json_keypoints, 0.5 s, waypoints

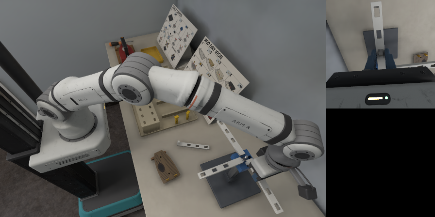R 626 -441 244, 1 -3 -100, -100 0 -1, 19. Base. Camera 305 -519 811, 16 60 -78, 95 -31 -4
{"arm": {"points": [625.5, -437.5, 364.0, 645.7, -440.9, 244.1, 606.6, -440.8, 243.9]}, "base": [0.0, 0.0, 0.000]}

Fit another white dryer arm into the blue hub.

{"arm": {"points": [628.1, -439.5, 360.9, 638.0, -443.6, 240.9, 618.0, -443.6, 241.0]}, "base": [-0.1, 0.0, 0.000]}
